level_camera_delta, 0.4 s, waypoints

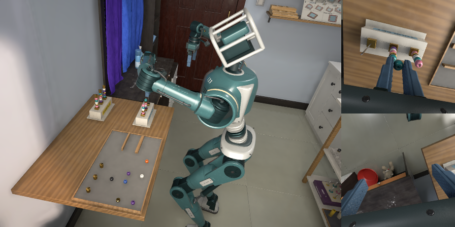R 187 583 1435, 0 100 0, -34 0 -94, 110. L -62 706 1203, 1 100 -1, -16 -1 -99, 16. Base. Camera 883, 6 57 82, 100 -10 0

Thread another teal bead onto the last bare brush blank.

R500500500500500500500 L499502569501500501496
